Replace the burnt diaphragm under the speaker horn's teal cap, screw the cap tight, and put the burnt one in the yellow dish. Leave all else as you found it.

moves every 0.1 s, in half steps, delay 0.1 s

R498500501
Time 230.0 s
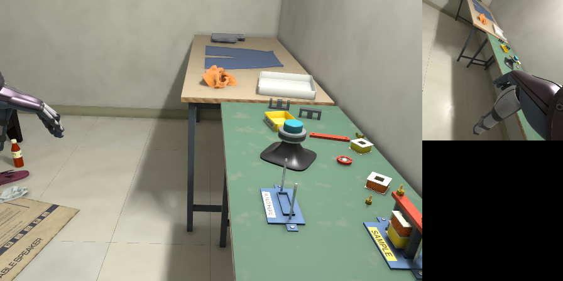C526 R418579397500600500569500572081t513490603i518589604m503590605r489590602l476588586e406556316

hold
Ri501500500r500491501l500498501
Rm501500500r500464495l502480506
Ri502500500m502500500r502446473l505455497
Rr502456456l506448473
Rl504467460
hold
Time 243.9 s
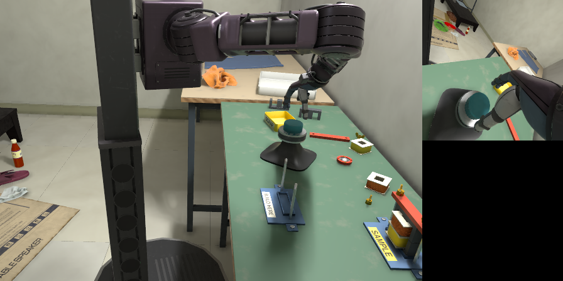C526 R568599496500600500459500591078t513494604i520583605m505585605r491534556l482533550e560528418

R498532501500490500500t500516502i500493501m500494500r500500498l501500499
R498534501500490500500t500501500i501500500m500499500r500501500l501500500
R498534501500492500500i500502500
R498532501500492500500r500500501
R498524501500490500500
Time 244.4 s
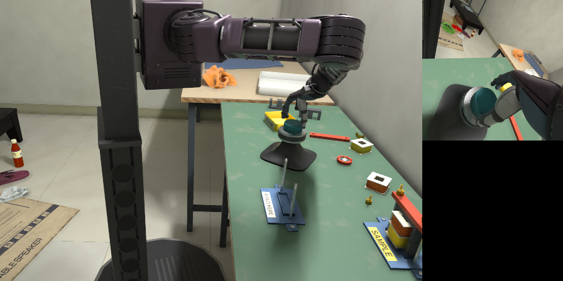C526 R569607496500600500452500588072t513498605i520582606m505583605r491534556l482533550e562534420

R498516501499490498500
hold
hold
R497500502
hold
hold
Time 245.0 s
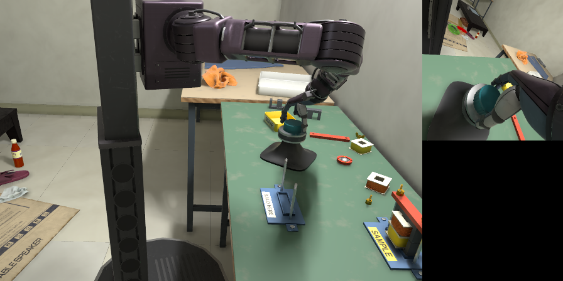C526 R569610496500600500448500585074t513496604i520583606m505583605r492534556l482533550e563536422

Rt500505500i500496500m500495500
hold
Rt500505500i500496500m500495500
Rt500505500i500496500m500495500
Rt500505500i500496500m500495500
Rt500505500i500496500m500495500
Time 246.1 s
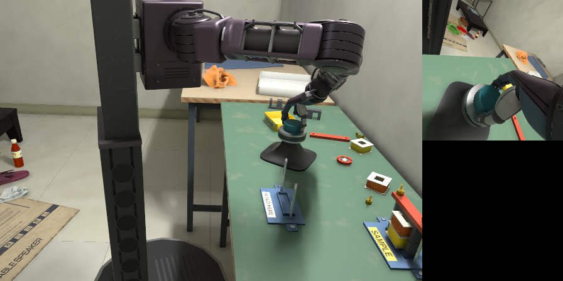C526 R568610496500600500448500585054t513504605i520572606m505571605r492534556l482533550e563536422

Rt500510500m500495499r500500499
Rt501529496i499488499m500485497r500500498l500500498
Rt503544487i498479496m500478493r500500497
R498504501t504546484i498476495m499476492l500500498
R498512504500498500500t504547483i498474494m499474492r500500498l500500498
R498520504500496500500t504546483r500500498
R499526503500494500500r500500498l501500498
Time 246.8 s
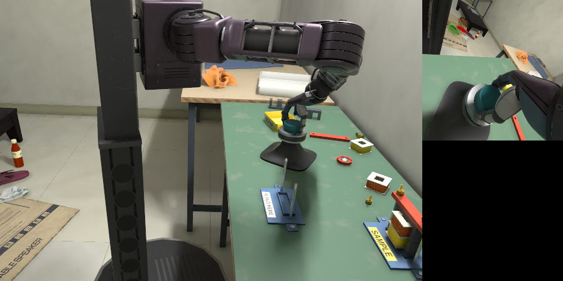C526 R568610496500600500448500585048t513508605i520569605m504569605r492533553l482533547e563536422

R499528503500484500500t504547482i498477495m500477492r500500498
R501526502498472501500
R502524503498460501500m501478494r500500498l500500498
R502522503499456503500
R501522502498464501500
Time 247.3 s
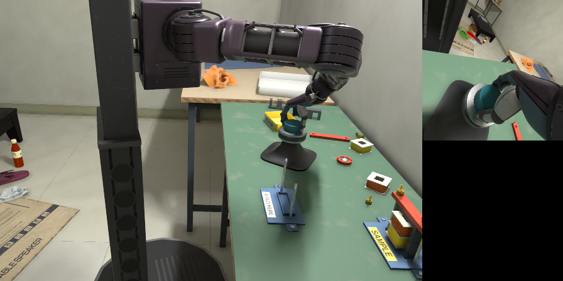C526 R568611496501600501434500576048t520507604i519568605m503566603r492533550l483533545e565539425

R500522500498480501500t496548483r500501498l500501499
hold
hold
hold
hold
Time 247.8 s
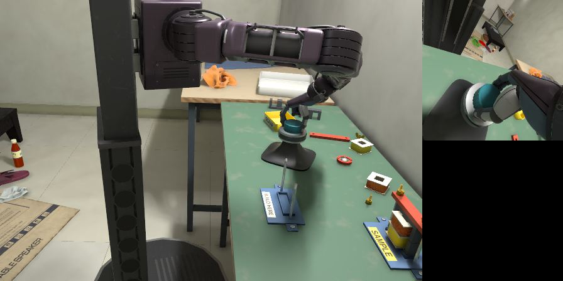C526 R569611497500600501424500564047t524507604i519568605m504565603r492534548l482534543e566540429

hold
hold
hold
hold
hold
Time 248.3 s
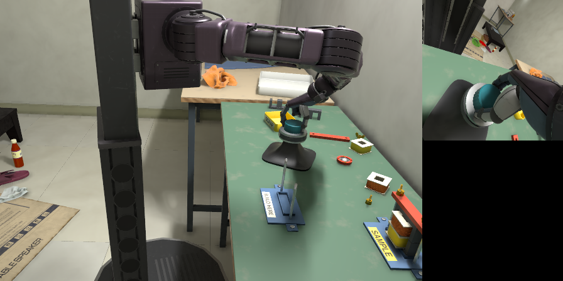C526 R569611496500600501423500564048t522506604i519568605m504566603r492534548l482534543e566540429

hold
R496524500498482501500
R496526500498468501500
R496526500498458501500
R496526500498458501500
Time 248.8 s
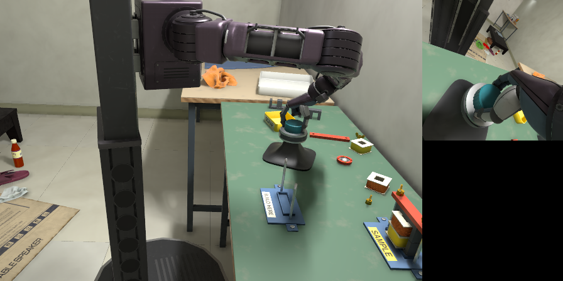C526 R569611496500600500418500557047t524506604i519568605m504565603r492534548l482534543e567541431

R496526498498456501500
R496526498498456501500
R496526498500456500500e509508541
R497526499500458500500e509500541
R497526499500472500500
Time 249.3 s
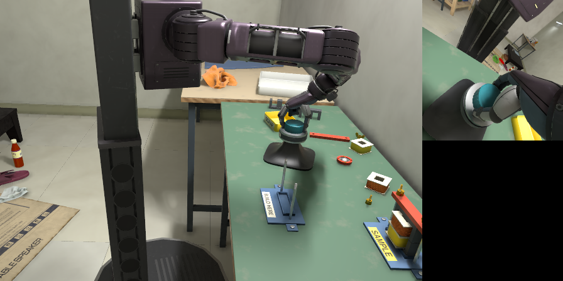C526 R569612497500600500403500526047t526506604i518567604m504565603r492534548l482534543e569541439

R497526499498486501500
hold
hold
R499526498500482500500
R497526499500466500500
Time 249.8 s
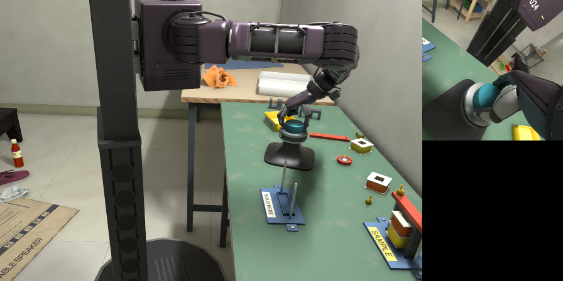C526 R568612496500600500401500514047t526506604i518567604m504564603r492534548l482534543e569540442

R497526499500456500500
R499526498498454501500
R499526498500450500500
R499524498500448500500e500454573
R499524498500446500500e497450575
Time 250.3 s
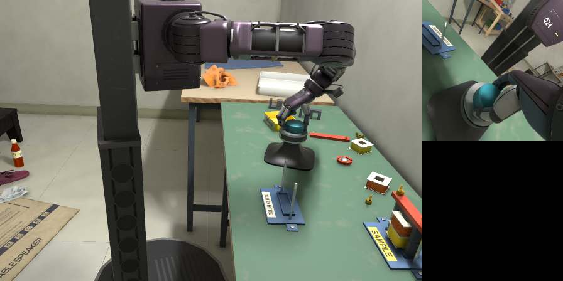C526 R568612496500600500402500481047t525506604i519567604m504565603r492534548l482534543e570539449

R500524500499448498500e495472560
R500524500500450500500e495492544
R502522499500454500500e496496541
R500522500500468500500
hold
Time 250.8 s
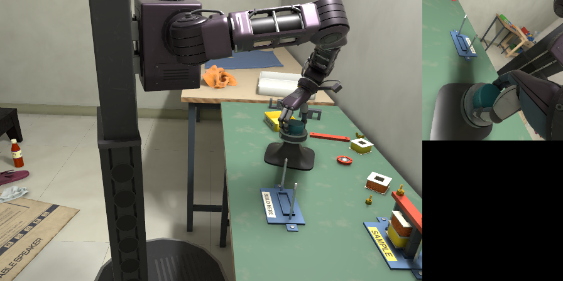C526 R568612496500600500418500443047t525507604i519568605m504565604r492534548l482534543e569529462

R501522502
hold
hold
R501522502501480502500e499508519
R501522502501458502500e495500532
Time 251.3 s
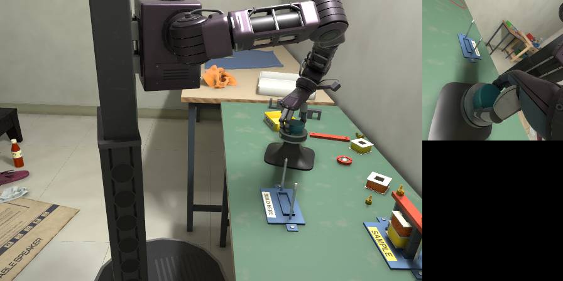C526 R568612496500600500422500438047t524507604i519568605m504565604r492534548l482534543e568529464

R501522502500436500500e492494539
R500522500500418500500e491490540
R500520500501400502500e488484539
R501516502501386502500
R501514502501380502500
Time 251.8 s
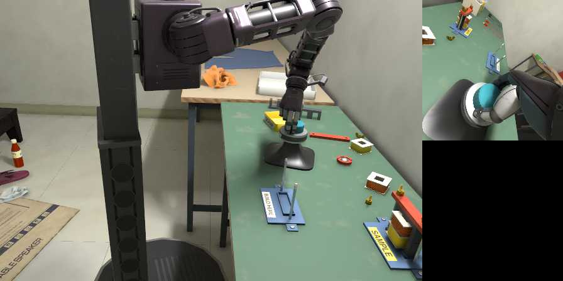C526 R568611495501600500475500403047t524507604i519568605m504566604r492534548l482534543e566524471

R501512502501376502500
R499512503499376503500t496548483r500501499l500501499
R499510503499378503500e489470504
R499508503499378503500e498480480
R498506504499378503500e515502441
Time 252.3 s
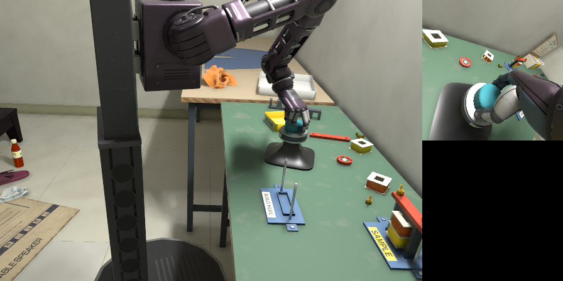C526 R569611495501600500570499428048t522507604i519569605m504567604r492535547l482535542e563515474

R498504504501378502500m500478493r499501500e518508418
R499502503501378502500e516510399
R498502504501378502500e512520371
R497502502501378502500e503538344
R497502502500378500500e490538342
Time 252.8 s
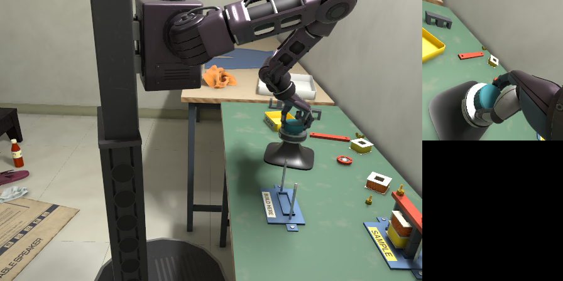C526 R569611495500600500597500522048t521507604i519569605m503567604r491536547l482535542e566516453

R497502502500380500500e479534362
R497502502502400499500e478524404
R498502501502428499500e484512444
R498502501500460500500
hold
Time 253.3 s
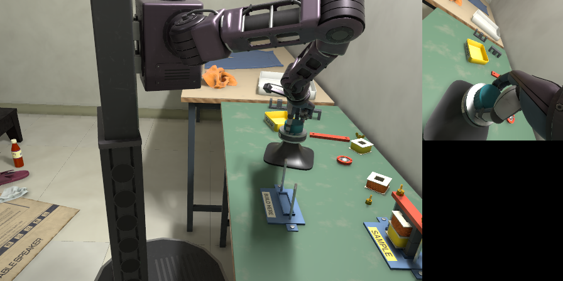C526 R569611496501600500551499586048t521508604i519569605m503567605r491536547l482535542e562522426

R497502499501496502500
hold
hold
hold
R498496501498498501500t499526496i499488499m501488498e498500497
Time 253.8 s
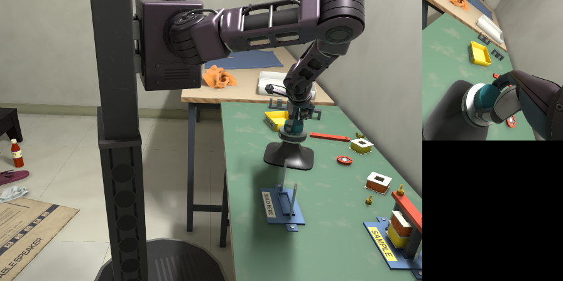C526 R569611496500600501548499588048t521508604i519569605m503567605r491536547l482535542e562522425

R497492499t501500500i500499500m500499500
Rt500498500i500502500m500502500
R496494500500502500500t500496500i500504500m500504500e497502495
R495496503499504498500t497490499i500510500m500510500r500500501l500499501e500510491
R495498503499508498500t494490499i500511500m501512500r501497503l500498504e500516488
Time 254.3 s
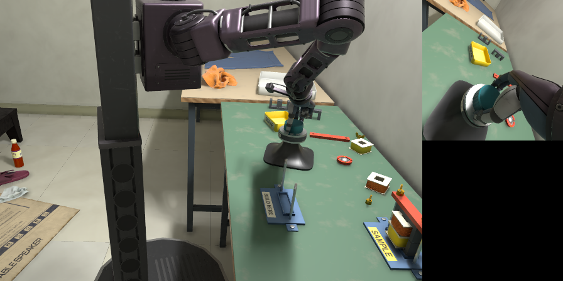C526 R569610495500600500548500588056t521503604i519572605m503570605r491536547l482535542e561522424

R497500502500514500500t493496500i501505500m502506500r500499505l500499503e499526482
R498502501500524500500t495502500i501499500r500499503l501499505e500538479
R498500501500540500500t497504501r500500502e501556477
R497500502500558500500t498503500r500500502l501499503
R498500501498582501500l500499502
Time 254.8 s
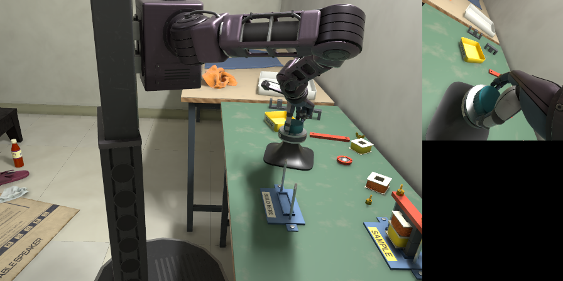C526 R569610495500600500565500576067t514499604i520578605m505578605r492534552l482533548e562529420

R499500503500602500500t499501500r500500502
R496500505500610500500r500500502l500500501e537494610
R496502505500612500500e531430660
R501498502496614498500r500500502e512396682
R502496499496616498500r500500501e489410667
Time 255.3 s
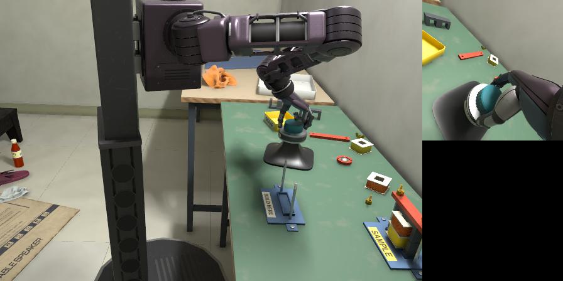C526 R568610496498600501600502500065t513500604i520578605m505578605r492534555l482533550e568532440

R501496497496616498500e474426644
R501498497497616499500e473454610
R500498500499618498500e477474580
R499498503499618498500
R499498503500616500500e495506531
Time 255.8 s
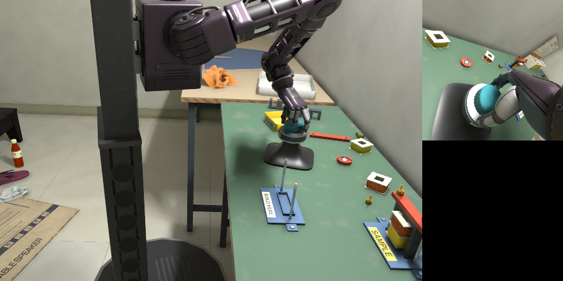C526 R568610495500600500555500417065t513500604i520578605m505578605r492534555l482533550e564517471

R499500503500614500500e500510516
R498498501500614500500
R498500501500614500500
R497500499501614502500
R497500499501614502500
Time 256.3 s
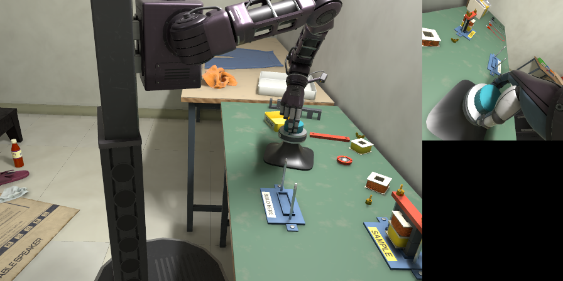C526 R569610496501600500461500408065t513500604i520578605m505578605r492534555l482533550e565521472

R498498501500614500500
R498498501500614500500
R498500501500614500500
R497500499500614500500e507518411
R496500500500614500500e502532386
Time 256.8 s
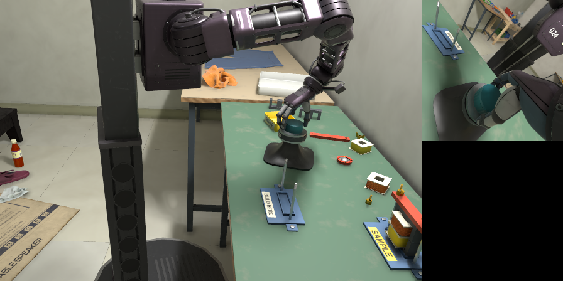C526 R569610496500600500402500481065t513500604i520578605m505578605r492534555l482533550e568526459

R496498500500612500500e493544370
R498498501500614500500e482542372
R498498501500612500500
R498498501500594500500e475506420
R497498502500572500500
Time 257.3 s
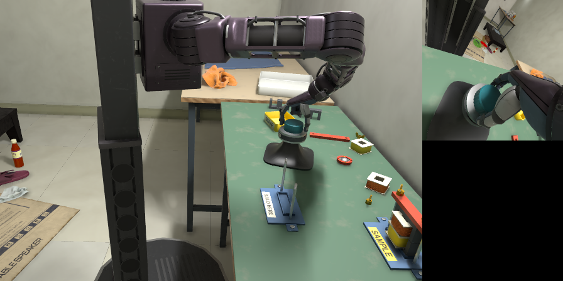C526 R569610495500600499428500569065t513500604i520578605m505578605r492534555l482533550e566533431

R498498504502542499500
hold
R498500501
hold
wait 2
Rt500505500i500495500m500495500
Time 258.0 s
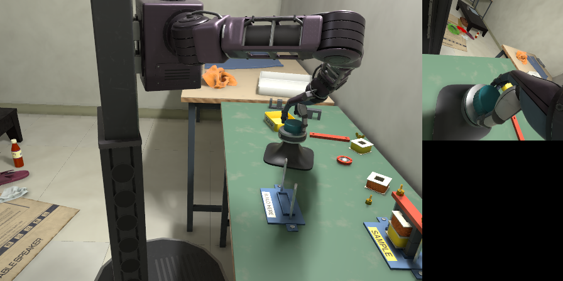C526 R569610495500600500448500585065t513500604i520578605m505578605r492534555l482533550e564532424

R498500504500498500500t500506500
R498500504500496500500i500495500m500495500
R498500501498492501500t500505500i500495500m500495500
R498500501498478501500t499500500i500495500m500495500
R497502502500458500500i500495500m500495500
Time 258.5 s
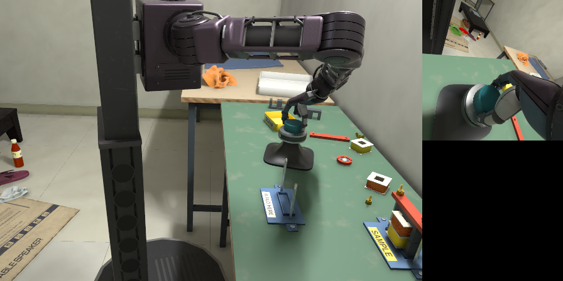C526 R569610495500600500444500583054t513505604i520572605m505571605r492534555l482533550e564533425

R498504501500426500500t500502500i500499500m500499500
R498504501500398500500t501512500i500496500m500497500r500500499l500500499
R500504500500384500500t501521498i499492499m500493498r500500497l500500498
R498504501500382500500t501525497i499488499m500489498l501500498e519502595
R498504501499382498500t501523497l501501498e513472612
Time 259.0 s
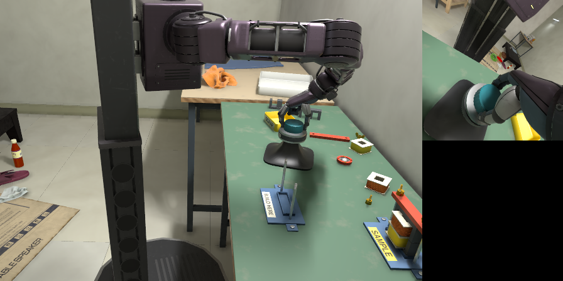C526 R569610496500600500403500524050t513508604i520571605m505570605r492534554l482533549e568538437

R498504501499382498500t501524497i499486499m500488498r500500498l501501498e504452620
R498504501499380498500r500500498e491440622
R500504500499380498500r500500498l500500498e483444611
R500504500499382498500e479454588
R501504502499382498500r500500498l500500498
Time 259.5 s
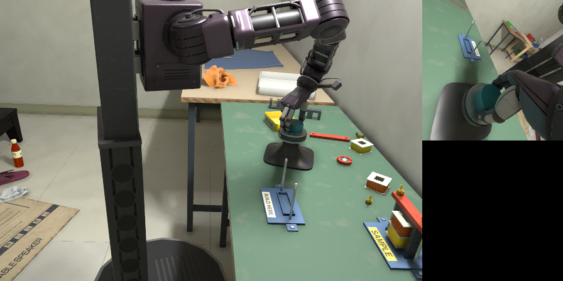C526 R568610496500600500428500430050t513508605i520571605m505570605r492534551l482534546e568527464

R503504501500382500500
R503504501500380500500e483470535
R501504502500380500500t501523496r500501498l500501499
R501504502501380497500
R501504502502382499500
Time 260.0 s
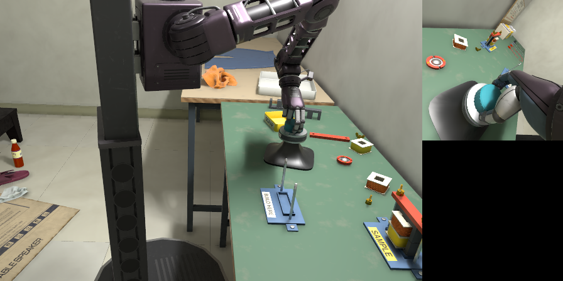C526 R568610495500600499520500402050t512508605i520571605m505570605r492534548l482534544e564519475

R499504503500380500500
R499504503501380502500e504488466
R498504504501382502500r499501499l500501499e519508429
R498504504501380502500e523514411
R497504502503380501500e514508404
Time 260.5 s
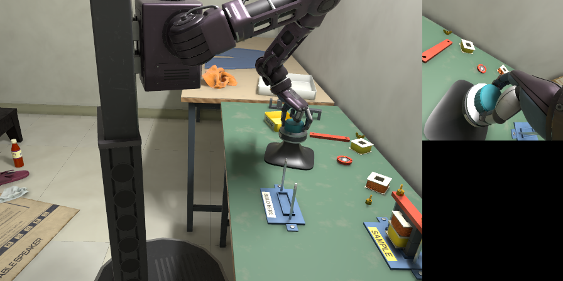C526 R569610495500600499594500465050t512508604i520571605m505570605r491535547l482535543e563514469

R497504502501380502500e510516377
R495504503501382502500t504524497r500501500e504532350
R494504501501380502500e491540344
R496504500501384502500e480534364
R494504501501402502500e479524406
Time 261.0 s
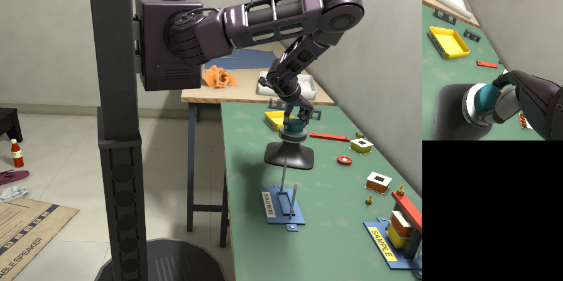C526 R569610496501600499580500560050t513508605i520570605m505569605r491536547l482536543e565519439

R494504501503428501500e483516443
R493504499503460501500
R493504499502484503500
hold
hold
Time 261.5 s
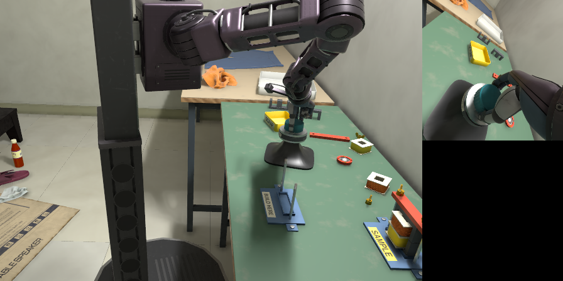C526 R569610496501600500548499588050t514508605i520570605m505569605r491536547l482536543e562521426

Rt501524496
R493502499501498502500t500512499i499493500m500494499e499508489
R491496500t500499500i500499500m500499500e497504490
R491494500499500503500t500498500i500502500m500502500e497504490
R494496501499506503500t500496500i500504500m500504500
R496496500501522502500t500494500i500508500m500509500r500500501l500500501e499526482
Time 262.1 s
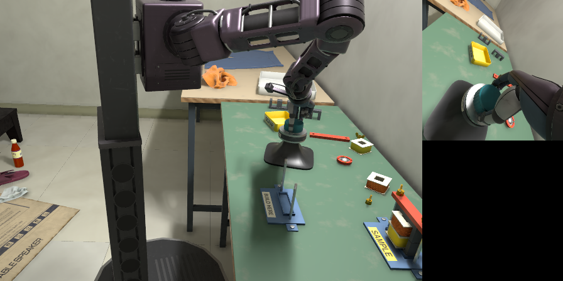C526 R569610496500600500547500588053t514505605i520572605m504570605r491536547l482536543e562521425

R497498502502544499500t499494500i500506500r500497503l501498503e502554476
R497500502500570500500t499497500i500503500m501504500r500499504l501497504e508584482
R498500501498594501500r500499503l500499503e518592511
R497500499498610501500r500500505l500500502e530552561
R495500503500614500500l500500501e537484622
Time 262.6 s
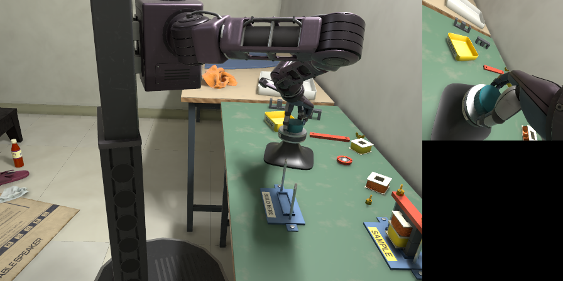C526 R569609496499600500581501559066t513500605i520579605m505579605r491534551l482533546e563535422

R499500505499614498500r500500504l500500501e528414670
R502498503498614497500l500500501e507394682
R503496498496616498500r500500501l500500501e485412663
R502496496496618498500l500500501e472432636
R501496497496620498500l500500501e473458605
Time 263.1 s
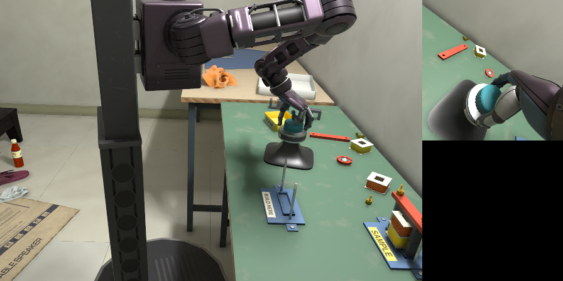C526 R568610496499600501595501467066t513500605i520579605m505578605r491534555l482533548e567522458

R502496499498620497500e478478575
R501498502499618498500l501500501
R501498502500618500500e494506526
R498498501500616500500
R498498501500616500500
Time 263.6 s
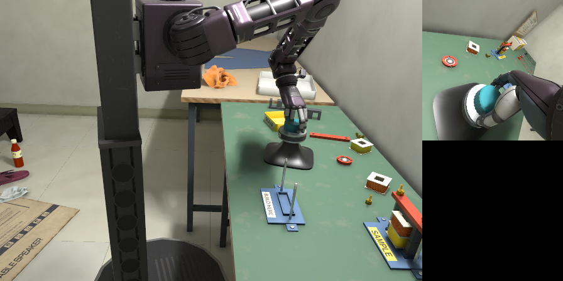C526 R569610496500600500523500403066t513500605i520579605m505578605r491534556l482533549e564518474

R498500501500616500500l500499501e516528475
R498500501500616500500
R498500501500616500500
R497500499500616500500
R497500499500616500500
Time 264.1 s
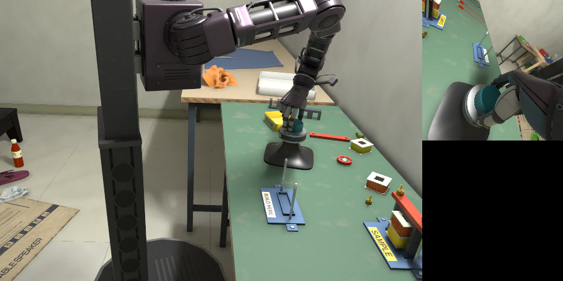C526 R569609496500600500430500428066t513500605i520579605m505578605r491534556l482532550e567523468

R497498499500616500500
R498498501500616500500e507526395
R497498502500616500500e501548368
R497500499500616500500e490554361
R497500499502616499500
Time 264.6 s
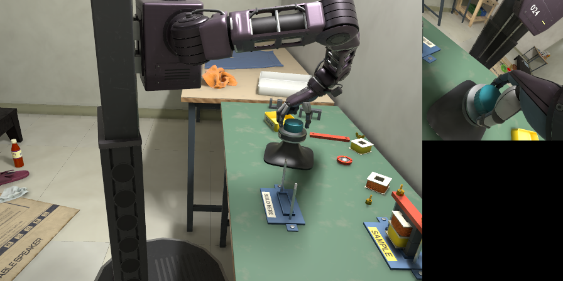C526 R569610496500600499402500519066t513500605i520579605m505578605r491534556l482532550e569529446

R497498502502606499500e474508406
R496496505502584499500e477502431
R497498502501556502500
R498498501501528502500
hold
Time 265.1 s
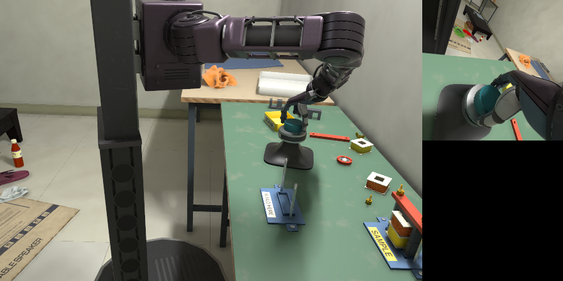C526 R569609496500600500444500583066t513500605i520579605m505578605r491534556l482532550e564532425

hold
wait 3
R497500499
hold
hold
R498500501499500498500
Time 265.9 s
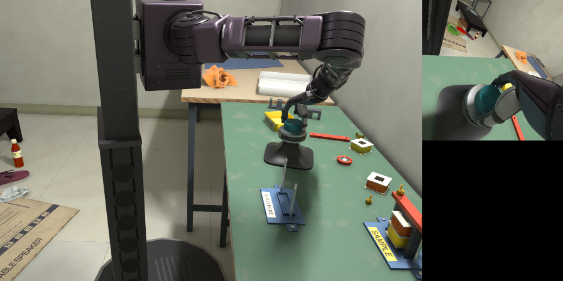C526 R569609495499600500448499585066t513500605i520579605m505578605r491534556l482532550e564532424

hold
hold
R498500504500498500500t500504500i500496500m500495500
R499500505500496500500
R499500505500496500500t500504500i500496500m500495500
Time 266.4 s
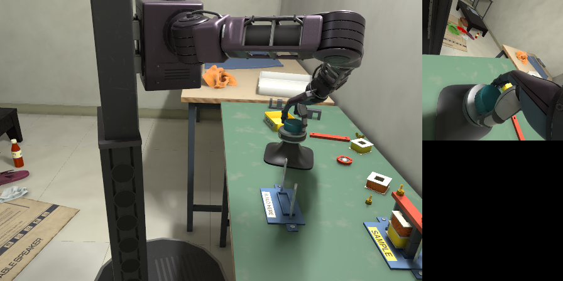C526 R569610496500600500447500585062t513502605i520577606m505576605r491534556l482532550e564532424

R498498504500492500500t500504500i500496500m500495500
R497500502500478500500t500504500i500496500m500495500
R498502501500458500500t500504500i500496500m500495500
R498502501500426500500t499499500i500496500m500500499
R498504501500400500500t499503500i500499500m500498500
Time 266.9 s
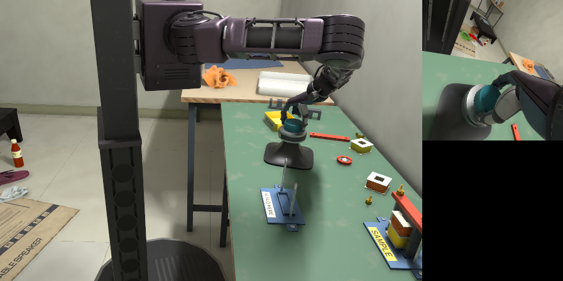C526 R569610496500600500431500572053t513506605i520572605m505571605r491534556l482532550e565534427

R498504501500386500500t500513499i500495500m500494499r500500498l500501498
R499504503499382498500t501522497i500491499m500489498l501500498e520500599
R498504501499382498500t501523497i499489499m500488498r500500497l501500498e512470610
R498504501499382498500t501523497i499487499m500486498l501500498e503450623
R498502501499382498500r500500498e491440622
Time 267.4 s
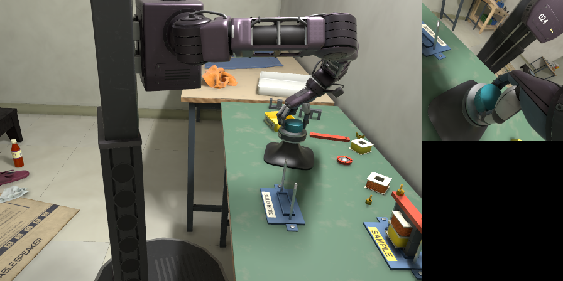C526 R568610496500600501401500484050t513508604i520571605m505570605r492534553l482533548e570535447

R500502500499380498500r500500498l501500498e482442609
R500502500499380498500t500524496r500500498l500500498e479454588
R500504500499380498500
R500504500499380498500r500500498l500500498
R501502502500382500500e482466533
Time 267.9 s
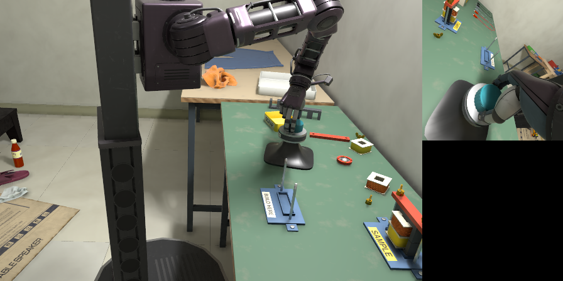C526 R568610496500600500461500408050t514508604i520571605m505570605r492534551l482533545e566523470

R501502502500382500500
R501504502502380499500r500501498l500501499
R501504502502380499500
R500502500500380500500
R498504501501380502500e504486466
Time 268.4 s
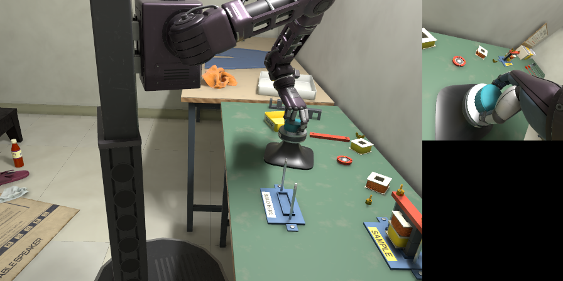C526 R569610496500600500557499418050t512508604i520570605m505570605r492534548l482534544e562515475

R498504501501382502500e519508429
R498504501503382501500e522512409
R498504501503382501500e514508404
R497502502501382502500e511516378
R497504502501382502500e505532352
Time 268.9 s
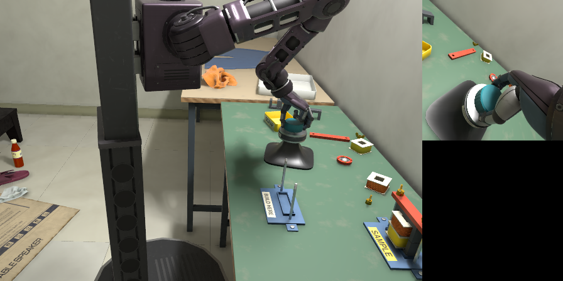C526 R569610496501600500600499505050t512507604i520570605m505569605r492535548l482534543e565514460

R496504500501380502500t503525497r500501499l500501499e492538341
R496502500501384502500e480534360
R496502500501402502500e479524402
R496502500503428501500e483514438
R496502500503460501500
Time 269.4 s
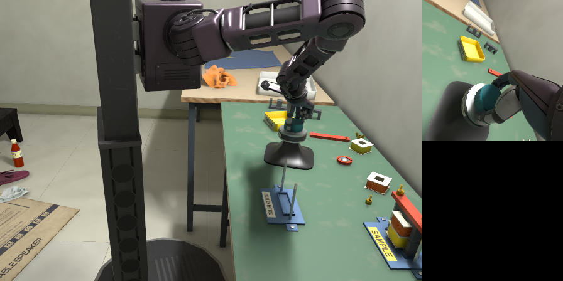C526 R569610496501600499558500582050t514507605i520570605m505569605r492535547l482535543e563520429

hold
hold
hold
R494498501499498503500t500513499i499494500m500494499
R494494501t500499500i500499500m500499500e497498495
R496494500501504502500t500498500i500502500m500502500e497506486
